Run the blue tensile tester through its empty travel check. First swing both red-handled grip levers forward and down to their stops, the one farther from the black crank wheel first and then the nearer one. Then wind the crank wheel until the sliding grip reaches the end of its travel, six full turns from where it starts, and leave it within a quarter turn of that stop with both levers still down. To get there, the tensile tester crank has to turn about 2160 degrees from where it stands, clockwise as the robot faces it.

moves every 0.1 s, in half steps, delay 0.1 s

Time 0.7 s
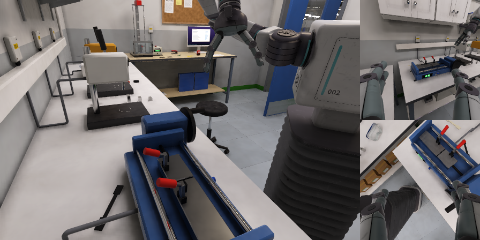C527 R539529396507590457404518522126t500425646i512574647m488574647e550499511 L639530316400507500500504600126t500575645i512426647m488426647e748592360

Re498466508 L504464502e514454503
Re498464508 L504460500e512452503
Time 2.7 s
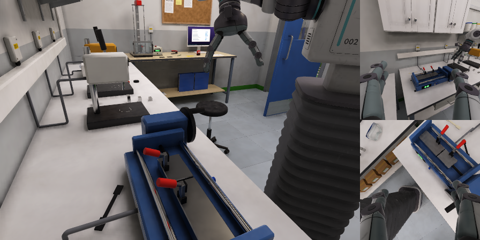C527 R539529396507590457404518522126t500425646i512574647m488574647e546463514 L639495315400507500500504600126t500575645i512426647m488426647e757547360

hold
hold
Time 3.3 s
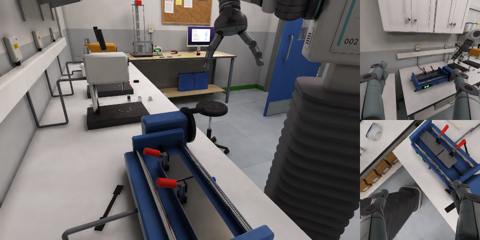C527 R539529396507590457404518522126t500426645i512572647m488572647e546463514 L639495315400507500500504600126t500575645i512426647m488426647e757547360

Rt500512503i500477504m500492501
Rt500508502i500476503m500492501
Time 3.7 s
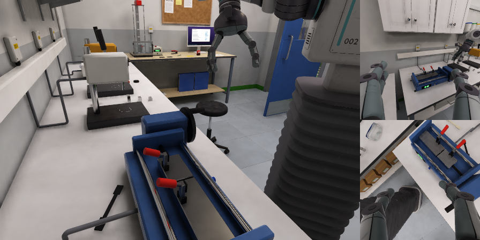C527 R539529396507590457404518522099t500437648i512544652m488562648e546463514 L639495315400507500500504600126t500575645i512426647m488426647e757547360

Rt500507500i500477497m500493499
Rt500507499i500477495m500493499
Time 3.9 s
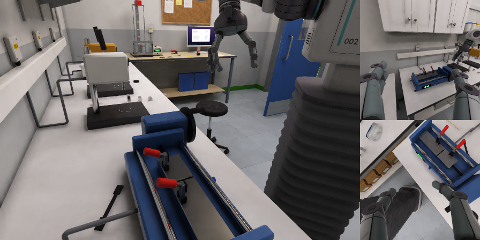C527 R539529396507590457404518522085t500442649i512530652m488558648e546463514 L639495315400507500500504600126t500575645i512426647m488426647e757547360

Rt500508499i500478494m500494499
Rt500510498i500479492
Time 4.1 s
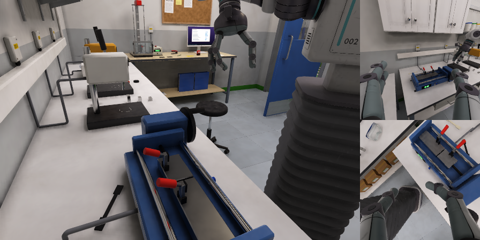C527 R539529396507590457404518522071t500446649i512516649m488553647e546463514 L639495315400507500500504600126t500575645i512426647m488426647e757547360

Rt500512498i500480491
Rt500511498i500481489
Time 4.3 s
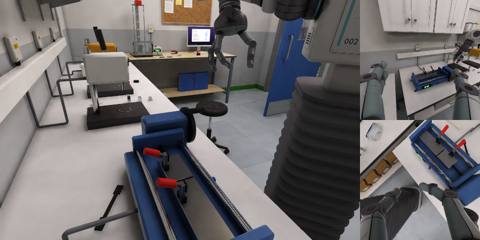C527 R539529396507590457404518522057t500453648i512503644m488551647e546463514 L639495315400507500500504600126t500575645i512426647m488426647e757547360

Ri500486490
R504496500t500503499i500491491
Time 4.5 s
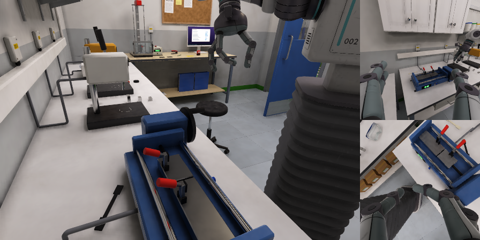C527 R539529396507590457404518522045t500460646i512491637m488551647e546463514 L639495315400507500500504600126t500575645i512426647m488426647e757547360

R504494500i500494492
Ri500496493
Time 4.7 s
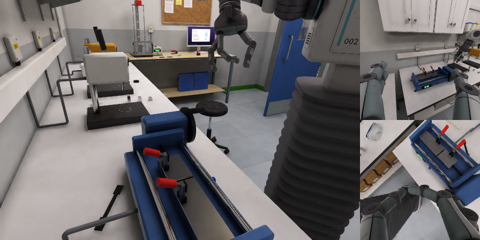C527 R539529396507590457404518522040t500461646i512486632m488551647e546463514 L639495315400507500500504600126t500575645i512426647m488426647e757547360

Ri500496493
Ri500497493
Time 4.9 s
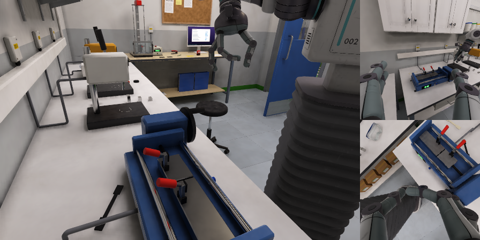C527 R539528396507590457404518522039t500461646i512484627m488551647e546463514 L639495315400507500500504600126t500575645i512426647m488426647e757547360

Ri500497493
R496500494500504500500i500498493
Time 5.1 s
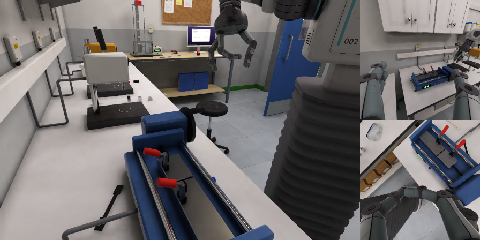C527 R539528396507590457404518522038t500461646i512482623m488551647e546463514 L639495315400507500500504600126t500575645i512426647m488426647e757547360

R487506477500510502500i500498493
R474516458502516504500i500499493
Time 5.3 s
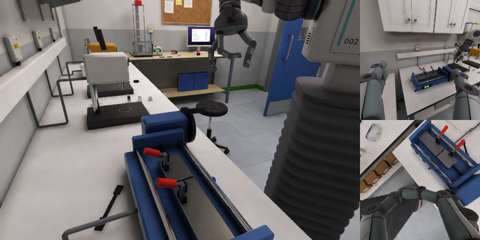C527 R538529396506590457405518524037t500461646i512480619m488551647e546463513 L639495316400507500500504600126t500575645i512426647m488426647e757547360

R461522440504522504500i500499493
R452528427504526504500i500500493
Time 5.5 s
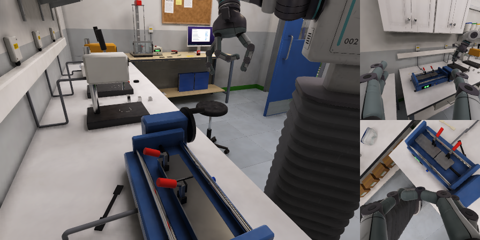C527 R535531391502591458406517530036t500462646i512479614m488551647e541463509 L639495316400507500500504600126t500575645i512426647m488426647e757547360

R447532417504530504500t500505498i500500494
R443534413504534506500t500505498i500500496
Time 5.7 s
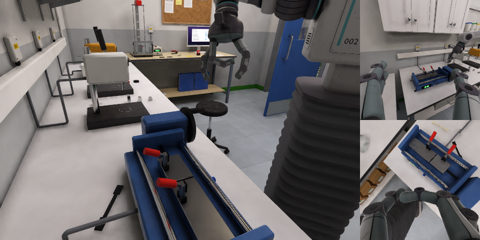C527 R530534383497591459409515539036t500461645i512479609m488551647e533465501 L639495315400507500500504600126t500575645i512426647m488426647e757547360

R443532411504536506500t500504498
R441532408504536508500t500503498
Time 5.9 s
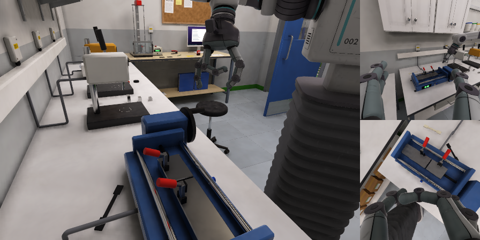C527 R523538374491592461415513550032t500466644i512479607m488551647e525470492 L638495315400507500500504600126t500575645i512426647m488426647e757547360

R443532411504534508500t500503498
R443534413504534508500t500503498
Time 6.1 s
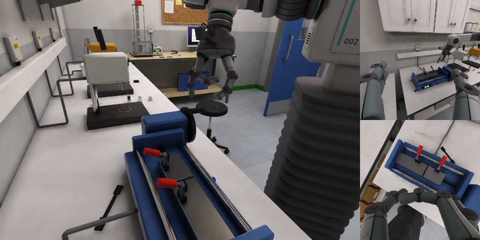C527 R517542364485592464421511560031t500467643i512479607m488551647e519477481 L638495315400507500500504600126t500575645i512426647m488426647e757547360

R441534410504536506500t500503498
R441532410506536506500t500503498e485568385
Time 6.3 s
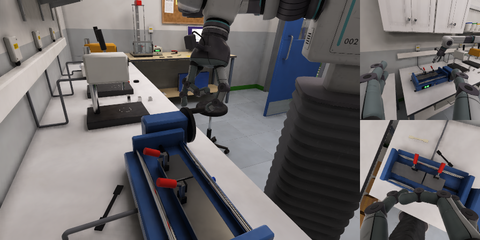C527 R511546355479592467429508570029t500469641i512479607m488551647e515485470 L639495315400507500500504600126t500575645i512426647m488426647e757547360

R441532410506534508500t500502498e493554381
R441534410504534508500
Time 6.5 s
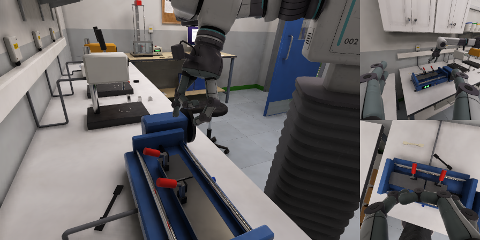C527 R505550346474593473438506578027t500471640i512479607m488551647e513493459 L639495315400507500500504600126t500575645i512426647m488426647e757547360

R443540413504534508500t500501499
R446550423504530508500
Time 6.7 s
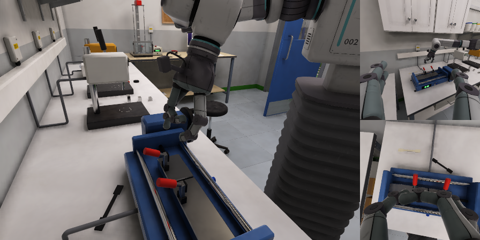C527 R498554337469592477448504585026t500472639i512479607m488551647e513498447 L639495315400507500500503600126t500575645i512426647m488426647e757547360

R450564435502522506500 L504496502
R458572456502516506500
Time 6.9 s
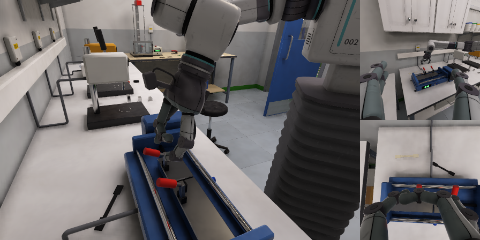C527 R493560329465592482456501590026t500472639i512479607m488551647e515502436 L639495315400507500500504600126t500575645i512426647m488426647e757547360

R471568474t500499500
R483552489500504504500
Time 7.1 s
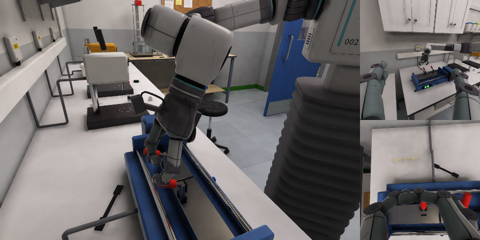C527 R489568324463592485461500592026t500472639i512479607m488551647e517505428 L639495315400507500500504600126t500575645i512426647m488426647e757547360

R488538499
R496522500
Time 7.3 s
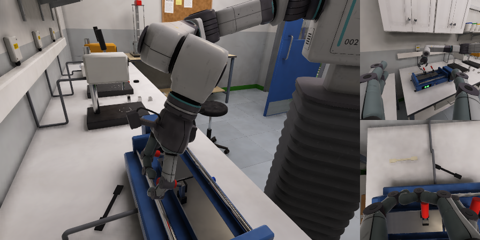C527 R487573323463591485462500593026t500472639i512479607m488551647e519507426 L639495315400507500500504600126t500575645i512426647m488426647e757547360

R498508502
hold
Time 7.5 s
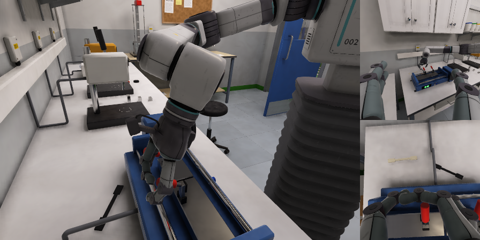C527 R487575323462591485462500593026t500471639i512479607m488551647e519508425 L639495315400507500500504600126t500575645i512426647m488426647e757547360

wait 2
R502496502
R502498502
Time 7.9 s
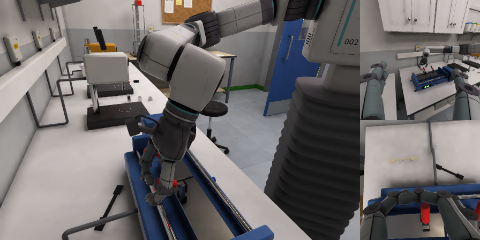C527 R487576323462591485462500592026t500471639i512479607m488551647e519508425 L639495315400507500500504600126t500575645i512426647m488426647e757547360

R504512502
R506530502
R510548505
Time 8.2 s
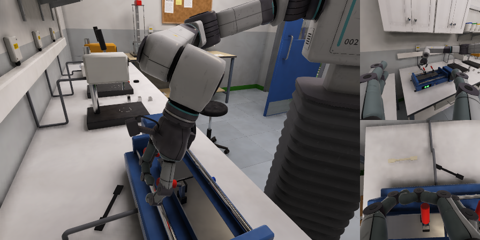C527 R487576323462591484462500592026t500471639i512479607m488551647e519509425 L639495315400507500500504600126t500575645i512426647m488426647e757547360

R520552509
R541538516500500498500
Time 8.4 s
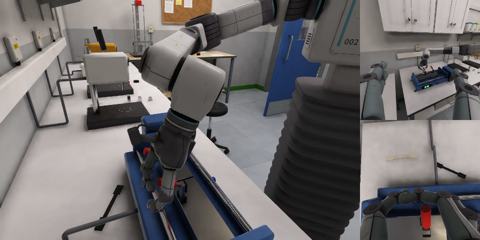C527 R487580323462591485462500592026t500471639i512479607m488551647e520510425 L639495315400507500500504600126t500575645i512426647m488426647e757547360

R559516523
R570502530500500498500
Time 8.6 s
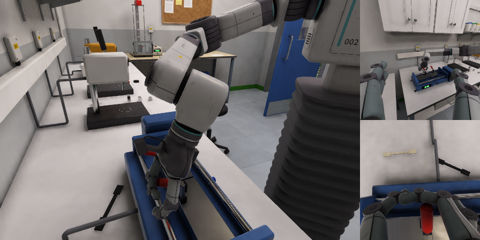C527 R490586325462591485462500593027t500471639i512479607m488551647e520512426 L639495315400507500500504600126t500575645i512426647m488426647e757547360

R572494530500500498500i500500499
R570494530i500499498
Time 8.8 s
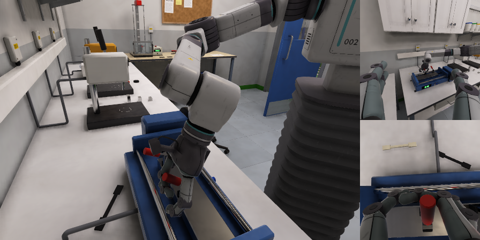C527 R497587328463592485462500592027t500471639i512479607m488551647e519512429 L638495315400507500500504600126t500575645i512426647m488426647e757547360

R571496528502500498500
R561496524502500498500
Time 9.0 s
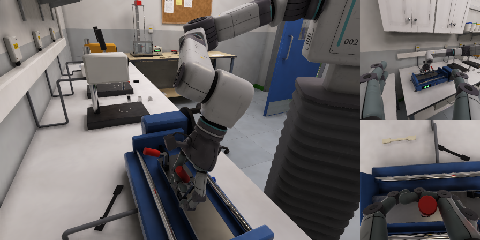C527 R502587330464592485462501592027t500471639i512480607m488551647e519512431 L639495315400507500500504600126t500575645i512426647m488426647e757547360

R551494519i500498498
R537492514500500498500i500498497
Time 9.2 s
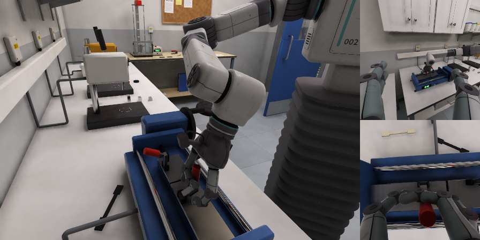C527 R510587333465592485462500592027t500471639i512480607m488551647e518512433 L638495315400507500500504600126t500575645i512426647m488426647e757547360

R524494509i500499499
R512496505i500501501
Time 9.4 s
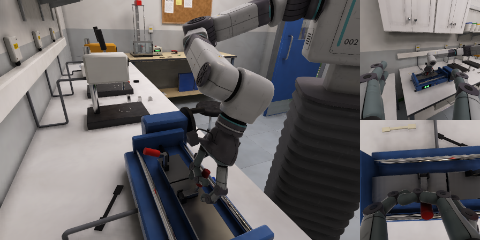C527 R514587335465593485462500592026t500471639i512478605m488551647e518512434 L639495315400507500500504600126t500575645i512426647m488426647e757547360

Ri500502502
Ri500503503
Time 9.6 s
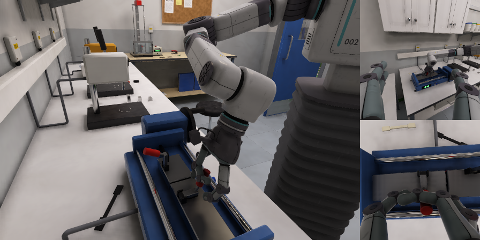C527 R515587335465593485462500592026t500471639i512478605m488551647e518512434 L639495315400507500500504600126t500575645i512426647m488426647e757547360

Ri500503503
R506494504i500503503
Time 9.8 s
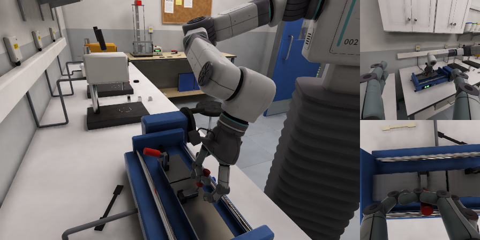C527 R515587335466593485462500592026t500471639i512479606m488551647e518512434 L638495315400507500500504600126t500575645i512426647m488426647e757547360

R502478502i500502503
R496458502i500501502
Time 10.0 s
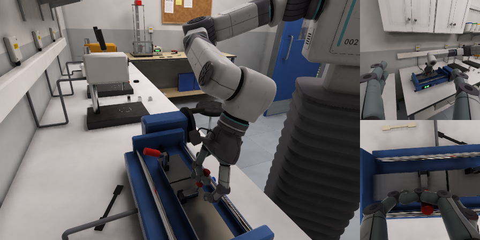C527 R515586335466593486462500592027t500471639i512480607m488551647e518512434 L639495315400507500500504600126t500575645i512426647m488426647e757547360

R488434499i500499500
R476420499i500498498
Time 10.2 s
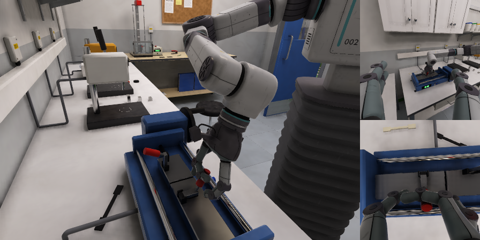C527 R515583335466593486462500592027t500471639i512481609m488551647e518511434 L639495315400507500500504600126t500575645i512426647m488426647e757547360

R451424509500500502500
R427438524i500499498
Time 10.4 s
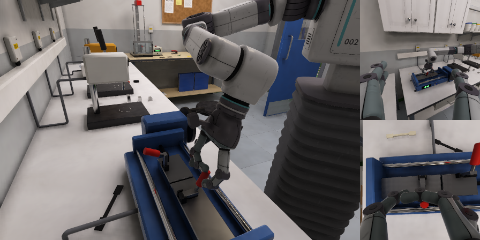C527 R512575335465593485462500592027t500471639i512480608m488551647e517508435 L639495315400507500500504600126t500575645i512426647m488426647e757547360

R410464539500500504500
R405486545
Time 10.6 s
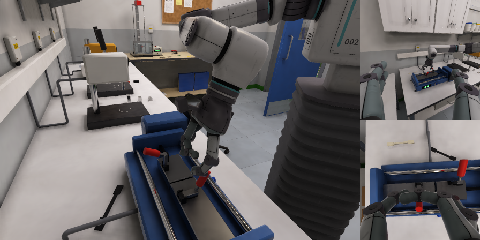C527 R505569336465592485462500592027t500471639i512479607m488551647e515505438 L639495315400507500500504600126t500575645i512426647m488426647e757547360

R399498550498500502500
R403502549498500502500
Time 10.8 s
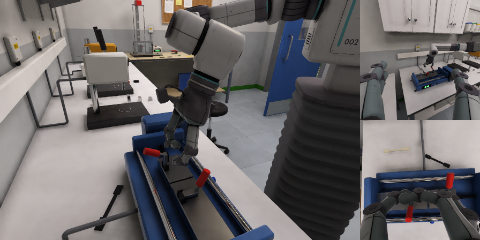C527 R495567341464592485462500592027t500471639i512479607m488551647e514503443 L639495315400507500500504600126t500575645i512426647m488426647e757547360

R415526545
R438554535500500502500
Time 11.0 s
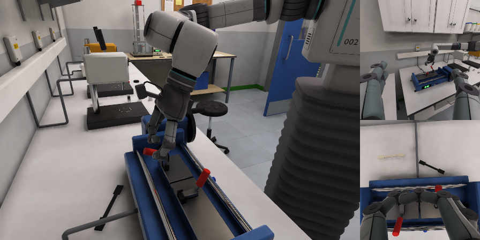C527 R485568346463592485462500592027t500471639i512479607m488551647e514501448 L639495315400507500500504600126t500575645i512426647m488426647e757547360

R467578522
R497584512
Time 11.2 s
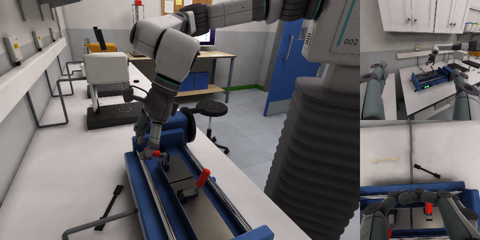C527 R477573349463592485462500592027t500471639i512479607m488551647e514501449 L639495315400507500500504600126t500575645i512426647m488426647e757547360

R533564514
R557532523500500500500
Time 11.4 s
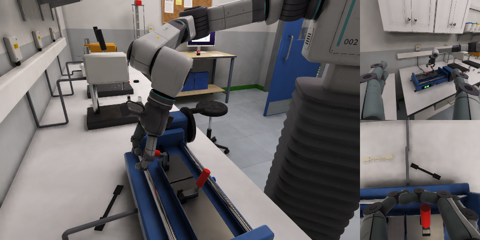C527 R476582350463592485462500592027t500471639i512479607m488551647e515504449 L638495315400507500500504600126t500575645i512426647m488426647e757547360

R574510530500500498500
R584508533
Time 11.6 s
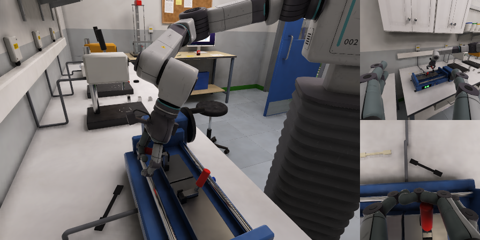C527 R480586352463591485462500592027t500471639i512479606m488551647e515504451 L638495315400507500500504600126t500575645i512426647m488426647e757547360

R576494530500500498500i500499500
R573494528i500499499
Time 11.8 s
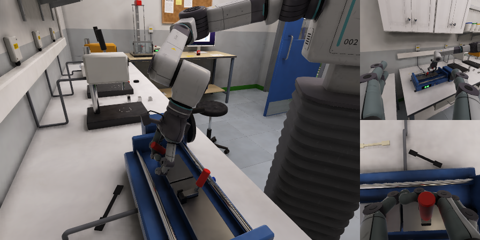C527 R489587356464592485462500592027t500471639i512480607m488551647e514503454 L638495315400507500500504600126t500575645i512426647m488426647e757547360

R563494524i500498498
R553494519500502498500i500498497
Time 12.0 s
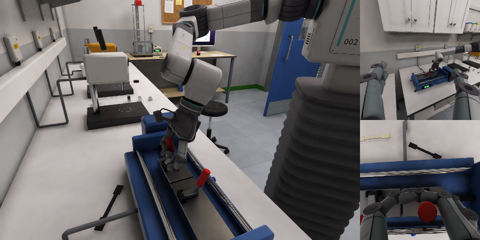C527 R496587359464592485461500592027t500471639i512480608m488551647e514502456 L639495315400507500500504600126t500575645i512426647m488426647e757547360

R539492514i500498495
R525494511502500500500i500499498
